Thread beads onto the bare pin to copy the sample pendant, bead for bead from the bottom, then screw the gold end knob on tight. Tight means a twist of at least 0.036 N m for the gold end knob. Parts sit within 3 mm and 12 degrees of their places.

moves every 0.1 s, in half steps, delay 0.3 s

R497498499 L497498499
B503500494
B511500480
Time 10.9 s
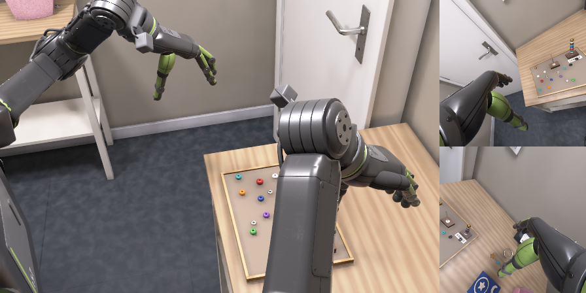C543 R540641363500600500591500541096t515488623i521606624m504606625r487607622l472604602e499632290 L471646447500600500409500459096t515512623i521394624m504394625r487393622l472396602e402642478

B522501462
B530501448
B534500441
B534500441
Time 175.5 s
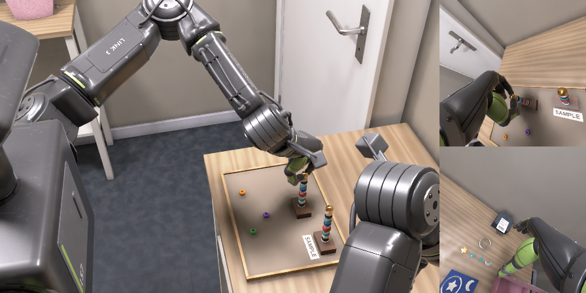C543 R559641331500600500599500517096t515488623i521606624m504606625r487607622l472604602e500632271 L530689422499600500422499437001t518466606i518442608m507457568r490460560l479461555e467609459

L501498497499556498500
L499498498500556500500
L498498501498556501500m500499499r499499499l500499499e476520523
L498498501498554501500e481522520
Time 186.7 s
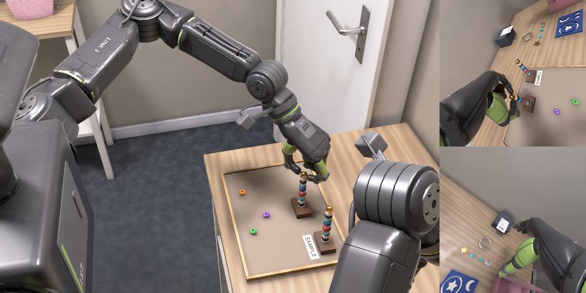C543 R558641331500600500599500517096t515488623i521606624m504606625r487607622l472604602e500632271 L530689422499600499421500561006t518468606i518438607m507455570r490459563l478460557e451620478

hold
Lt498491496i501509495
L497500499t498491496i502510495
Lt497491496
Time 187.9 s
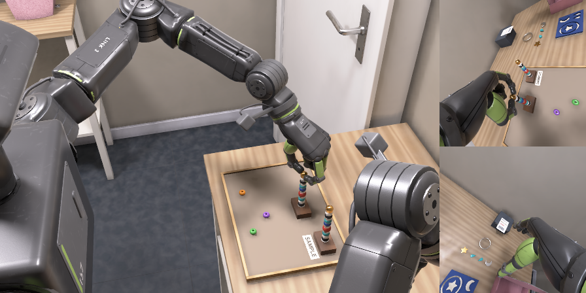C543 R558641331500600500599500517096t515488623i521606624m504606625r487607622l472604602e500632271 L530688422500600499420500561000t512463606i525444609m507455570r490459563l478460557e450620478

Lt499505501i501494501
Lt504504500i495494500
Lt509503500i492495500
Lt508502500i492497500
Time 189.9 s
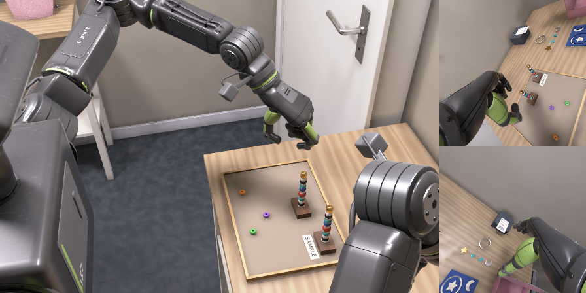C543 R558641331500600500599500517096t515488623i521606624m504606625r487607622l472604602e500632271 L520669427500600499409500541018t517476607i517430608m506456574r490460566l479461560e438613481

L482490509
hold
hold
hold
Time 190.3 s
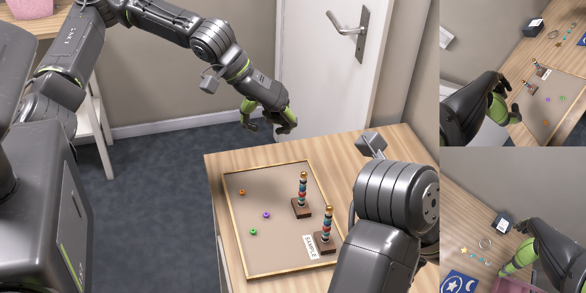C543 R558641331500600500599500517096t515488623i521606624m504606625r487607622l472604602e500632271 L511665432500600499403501523018t517476607i517430608m506456574r490460566l479461560e428615486

hold
hold
L498498496
hold
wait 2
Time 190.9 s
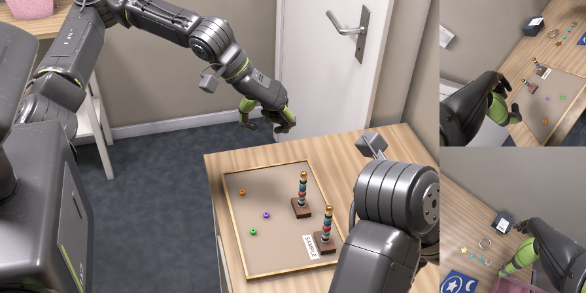C543 R559641331500600500599500517096t515488623i521606624m504606625r487607622l472604602e500632271 L511665432500600499403500523018t517476607i517430608m506456574r490460566l479461560e427616486

hold
hold
hold
hold
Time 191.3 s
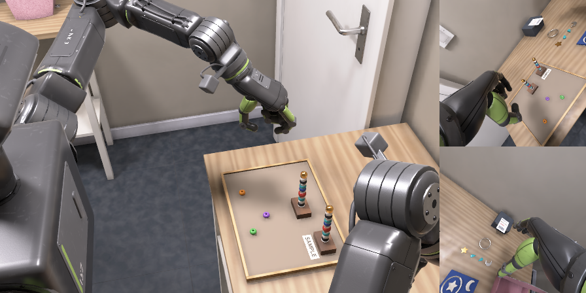C543 R559641331500600500599500517096t515488623i521606624m504606625r487607622l472604602e500632271 L511665432500600499403500523018t517476607i517430608m506456574r490460566l479461560e427616486

hold
hold
hold
hold
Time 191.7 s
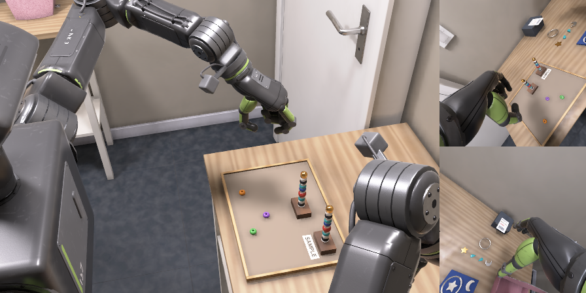C543 R559641331500600500599500517096t515488623i521606624m504606625r487607622l472604602e500632271 L511665432500600499403500524018t517476607i517430608m506456574r490460566l479461560e427616486

done
